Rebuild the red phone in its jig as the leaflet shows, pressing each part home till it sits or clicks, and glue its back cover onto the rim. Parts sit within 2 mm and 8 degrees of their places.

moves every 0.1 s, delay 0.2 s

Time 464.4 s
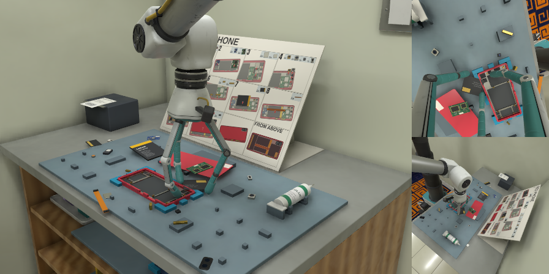C520 R494598436496600495401497512059t500463698i529516697m470522698e516478363

hold
R499511502
hold
R500511502
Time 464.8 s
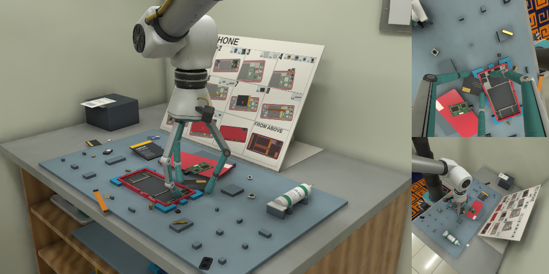C520 R494598436496600495401497512059t500463698i529516697m470522698e516478363

hold
hold
hold
hold
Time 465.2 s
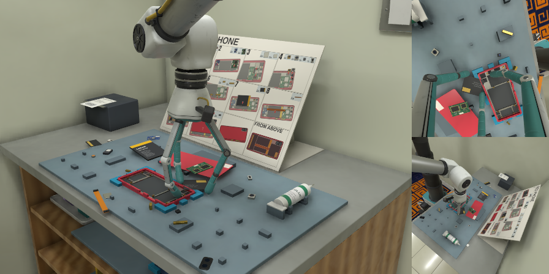C520 R494598436496600495401497512059t500463698i529517697m470523698e516478363

hold
hold
hold
hold
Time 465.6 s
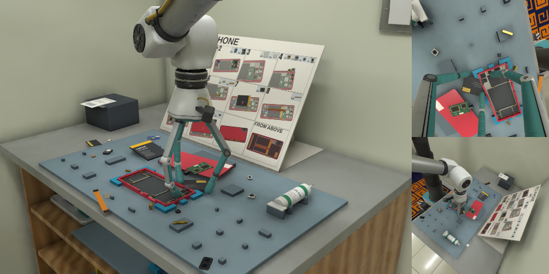C520 R494598436496600495401497512059t500463698i529517697m470523698e516478363

hold
hold
hold
hold
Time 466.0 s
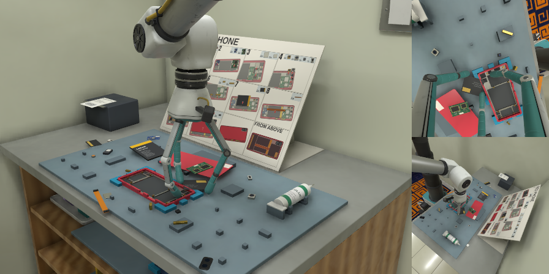C520 R494598436496600495401497512059t500463698i529517697m470523698e516478363

hold
hold
hold
hold
